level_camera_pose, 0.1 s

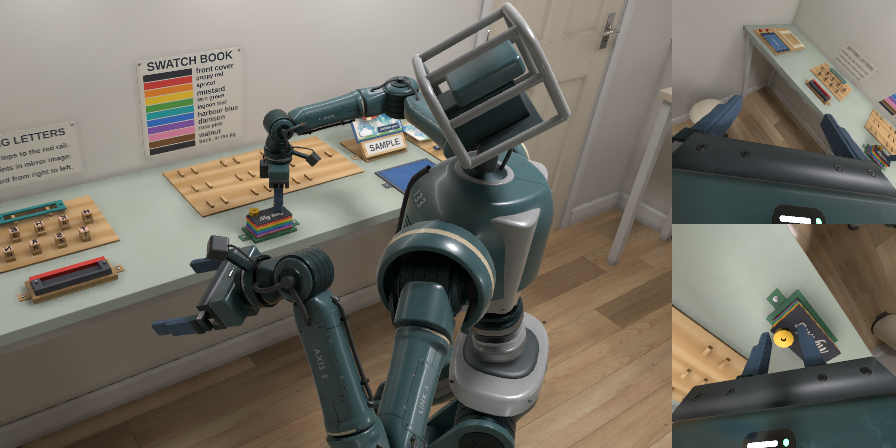R -83 871 1423, 1 100 1, 10 1 -99, 36. L -176 619 746, -82 48 32, 26 -17 95, 110. Base. Camera 934, 4 54 84, 100 -7 0
R479718606501600501510501401036 L456655437418548532526483595110 B500500500

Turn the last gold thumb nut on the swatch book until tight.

R479718606501600501510501400012
